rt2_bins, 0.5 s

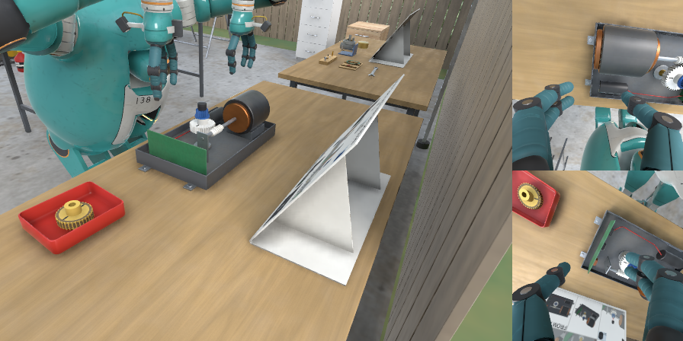R 331 -178 1022, 0 0 -100, -42 91 0, 80, tips 0 -49 146, 12 48 147, -12 48 146. L 347 148 998, -1 0 -100, 0 -100 0, 69, tips 0 44 145, 12 -42 147, -12 -43 147. Base. Camera 810 -751 1272, -33 78 -53, 90 43 7

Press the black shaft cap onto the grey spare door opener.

1 128 128 128 128 128 128 92 128 128 128 128 128 128 128 128 128 128 128 128 128 128 128 115 128 128 128 128 128 128 128 128 128 128 128 128
